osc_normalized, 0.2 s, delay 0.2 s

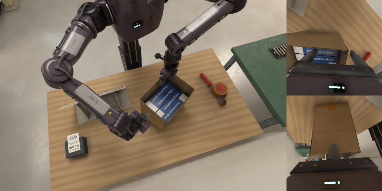R 503 -206 288, -19 68 -71, -96 -27 0, 0. L 361 26 284, 1 0 -100, -27 96 0, 109. Base. Camera 673 -318 1069, -34 18 -92, 52 85 -3

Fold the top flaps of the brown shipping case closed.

[-0.030, 0.108, -0.052, 0.000, 0.000, 0.000, 1.00, 0.096, -0.069, -0.009, 0.000, 0.000, 0.000, -0.99, 0.001, 0.001, -0.001]
